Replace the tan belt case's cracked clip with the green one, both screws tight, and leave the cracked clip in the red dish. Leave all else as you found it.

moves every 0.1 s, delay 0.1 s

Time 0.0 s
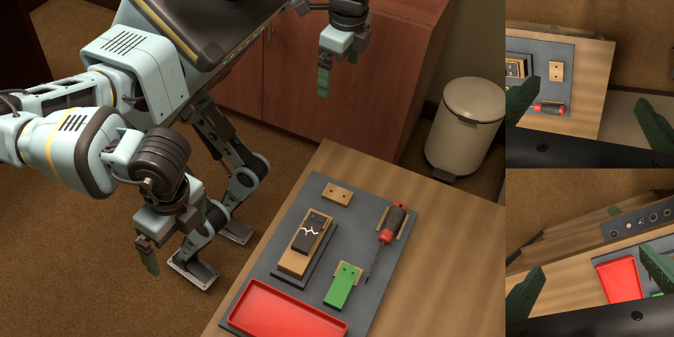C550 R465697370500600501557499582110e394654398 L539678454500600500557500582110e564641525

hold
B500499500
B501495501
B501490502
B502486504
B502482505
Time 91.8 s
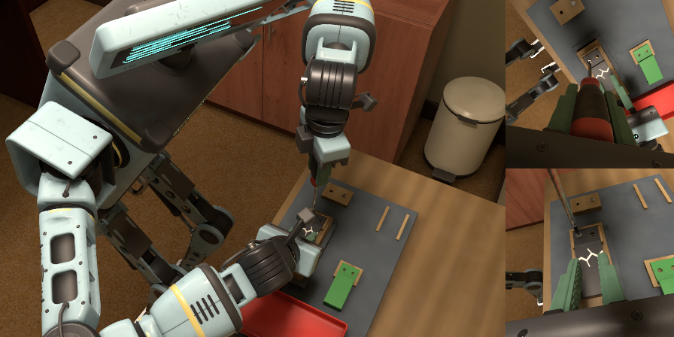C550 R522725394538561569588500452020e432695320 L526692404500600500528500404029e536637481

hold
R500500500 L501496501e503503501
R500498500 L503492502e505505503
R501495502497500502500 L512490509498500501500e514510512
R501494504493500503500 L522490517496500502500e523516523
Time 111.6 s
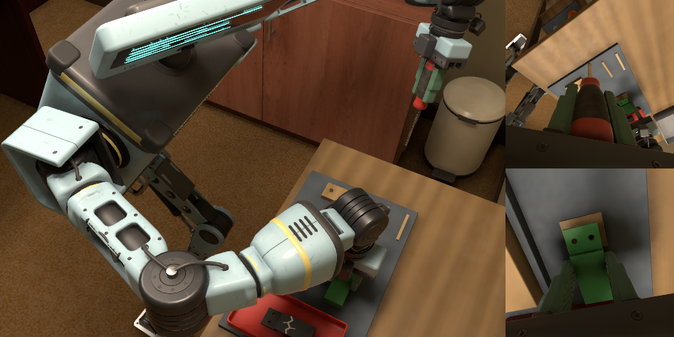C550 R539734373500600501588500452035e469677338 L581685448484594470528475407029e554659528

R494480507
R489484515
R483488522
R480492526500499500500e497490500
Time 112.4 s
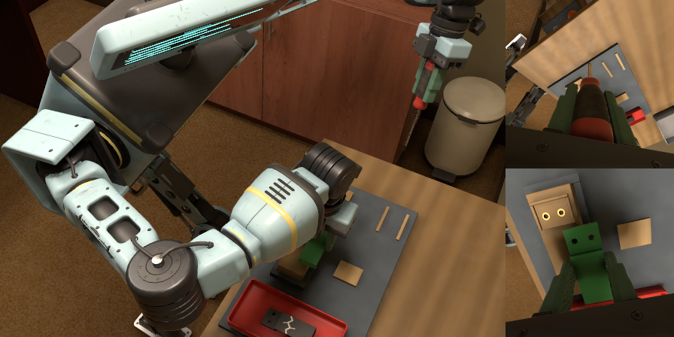C550 R527723388500600500588500453035e467670338 L581685448484594470528475407029e554659528

R490504513
R495504508
R498503504
hold
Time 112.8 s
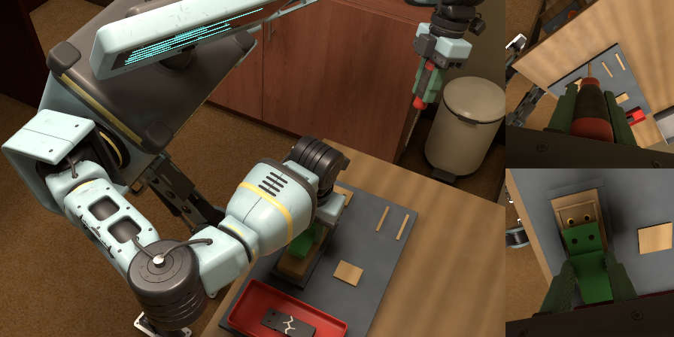C550 R522725394500600500588500453035e468670338 L581685448484594470528475407029e554659528

hold
hold
R501501501500500501500
R501501502501500503500
R501502503501500504500
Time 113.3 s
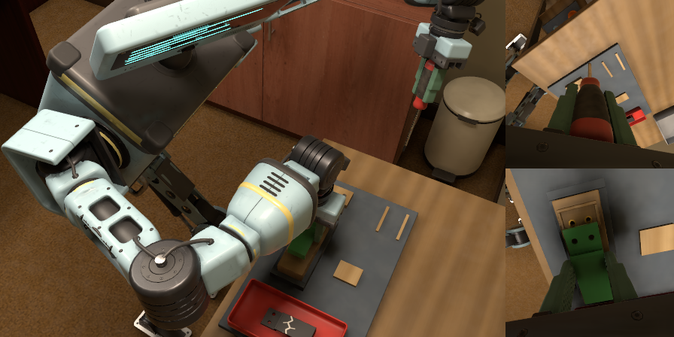C550 R522725394500600500588501453035e468670339 L581685448484594470528475407029e554659528

R502502505501500505500
R502502505501500505500
R502503505502500505500
R502503504
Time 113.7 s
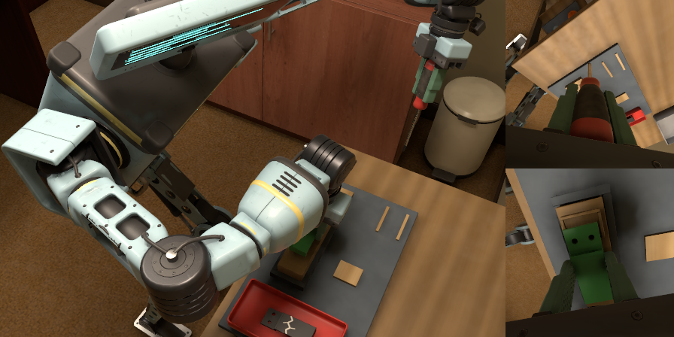C550 R523726396492600502588508453035e471671341 L581685448484594470528475407029e554659528

R501503502500500502500
R500502501
R500502500
R501501499
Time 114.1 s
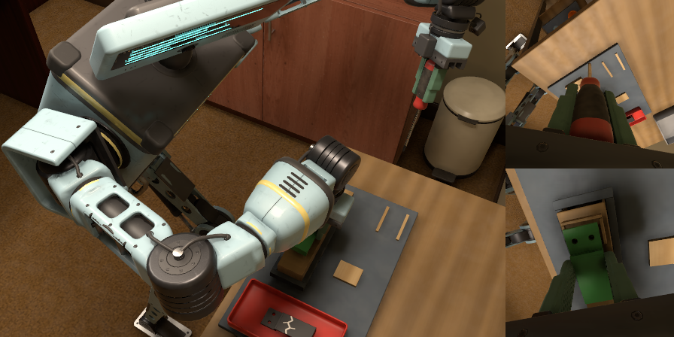C550 R523727397489599503588511453035e473672342 L581685448484594470528475407029e554659528

R502500499
R502501499499500497500
R501501500498500495500
R500502501497500493500
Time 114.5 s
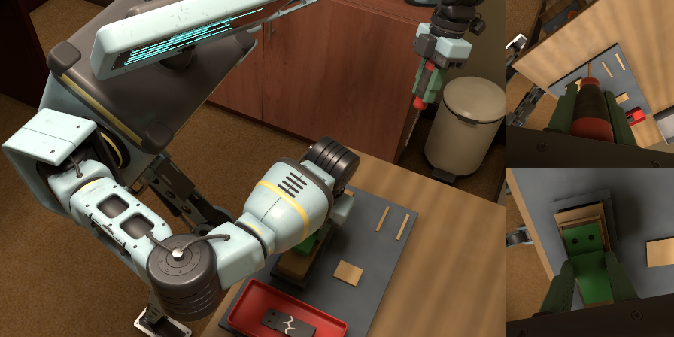C550 R524728397492600502588508453035e473672342 L581685448484594470528475407029e554659528

R500502501497500493500
R500502502499500496500
R501502502501500498500
hold
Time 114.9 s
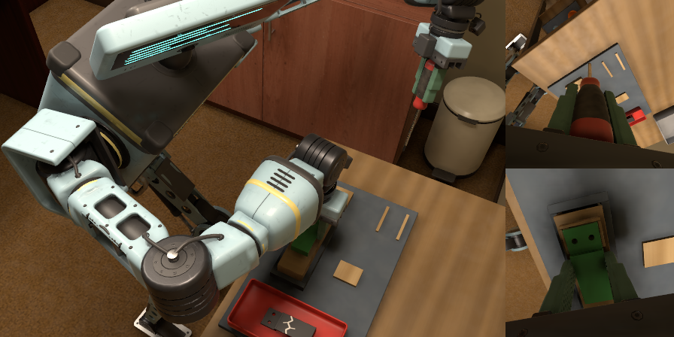C550 R524728397500600500588500453035e471671341 L581685448484594470528475407029e554659528

R501501501
hold
hold
R500501500500500500511
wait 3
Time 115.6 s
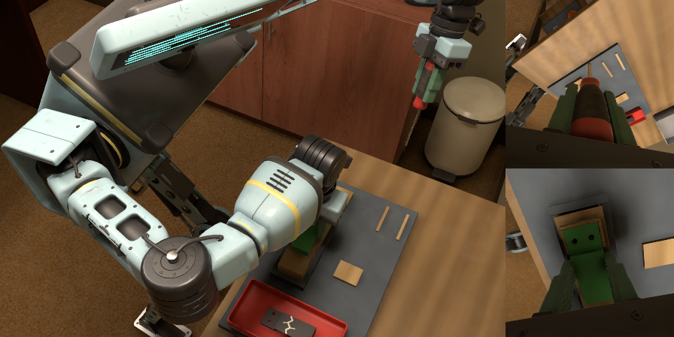C550 R524728398500600500588500453035e471672341 L581685448484594470528475407029e554659528

hold
hold
hold
R500498500
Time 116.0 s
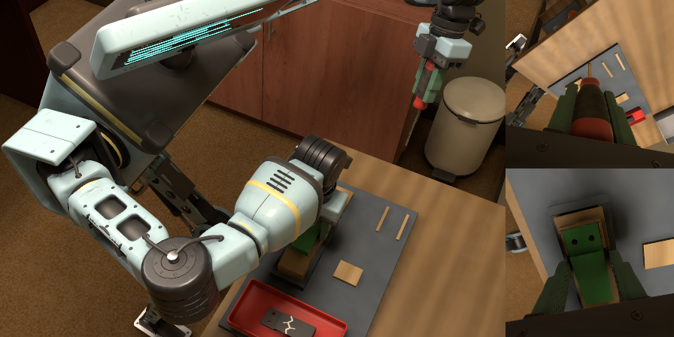C550 R524729398500600500588500453046e471672341 L581685448484594470528475407029e554659528

R500495500
R500491500
R500489500
R500491500
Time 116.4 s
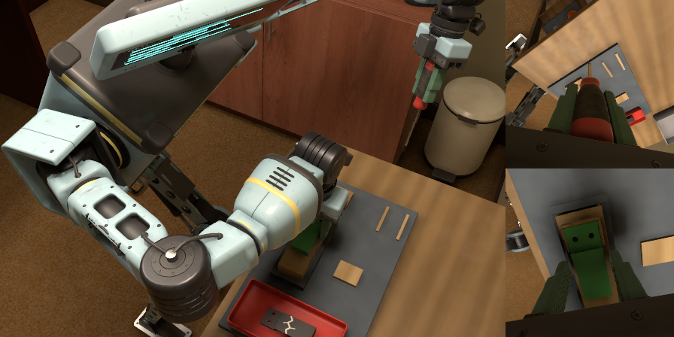C550 R524726398500600500588500453046e471671341 L581685448484594470528475407029e554659528

R500494499
R500496499
hold
hold
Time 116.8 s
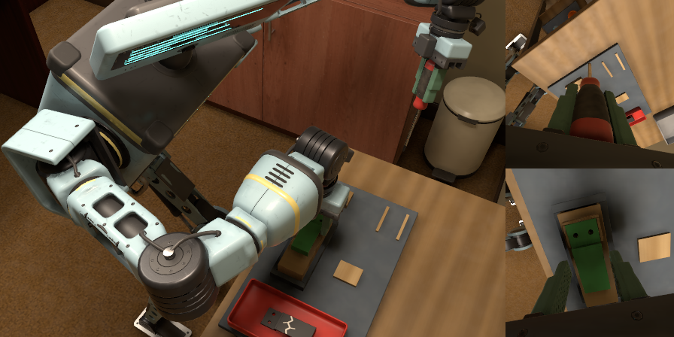C550 R524724397500600500588500453046e471670341 L581685448484594470528475407029e554659528

hold
R504500506500500500474e505497505
R509500513e511497511
R516500522e518496519
R521500529
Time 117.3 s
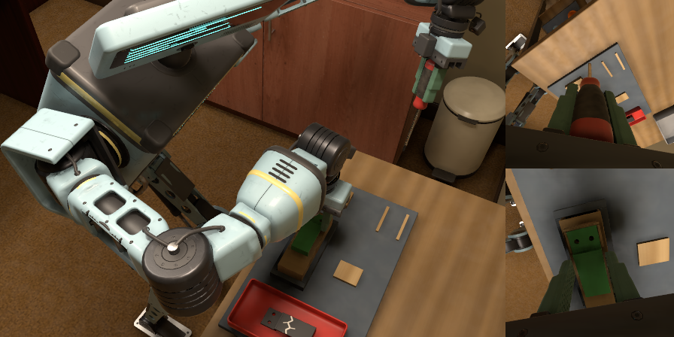C550 R526723400500600500588500453030e473669343 L581685448484594470528475407029e554659528

R524501533500501500500
R523506533
R523513530
R522519528
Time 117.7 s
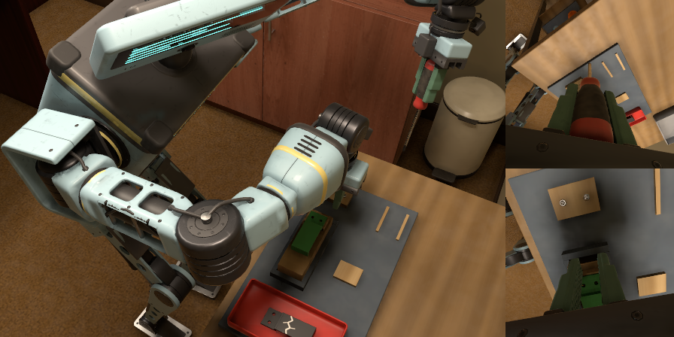C550 R536725413499600500588500452020e484669356 L581685448484594470528475407029e554659528

R518520524
R515519519
R509515511
R504511505
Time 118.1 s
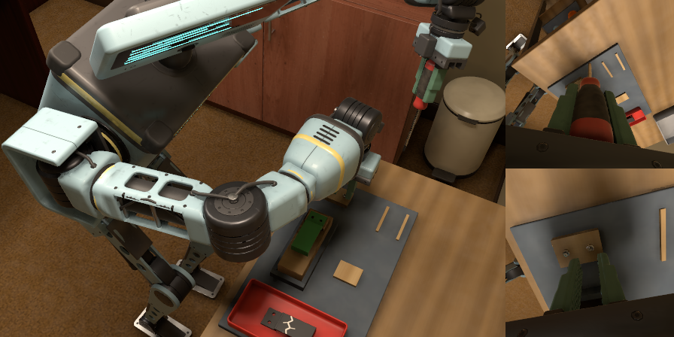C550 R544733424499600500588500452020e491674367 L581685448484594470528475407029e554659528

R502507501
R500506501
R500504500
R500502500
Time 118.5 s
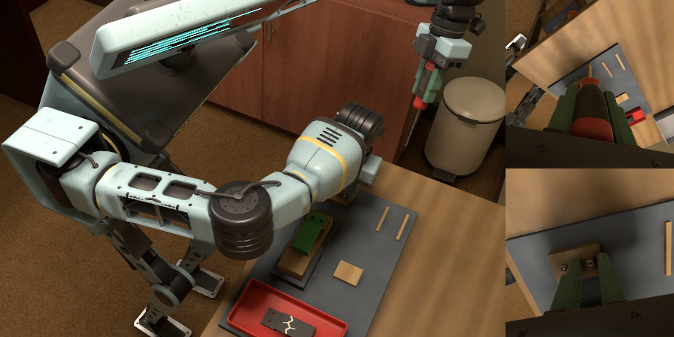C550 R545737425500600500588500452020e492676369 L581685448484594470528475407029e554659528

hold
hold
R500500500500500500480
hold
hold
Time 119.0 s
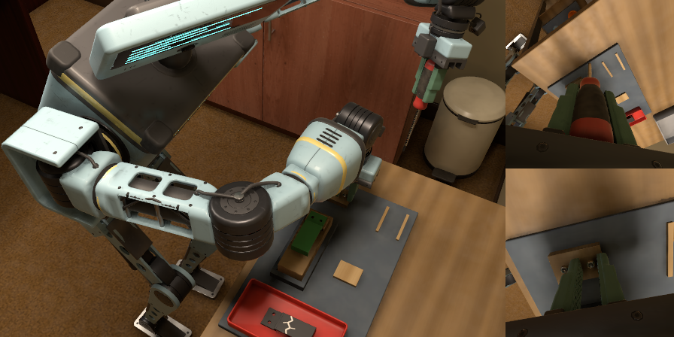C550 R545737425500600500588500452011e492676369 L581685448484594470528475407029e554659528

hold
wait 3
R500498500
R500496500
R500494500
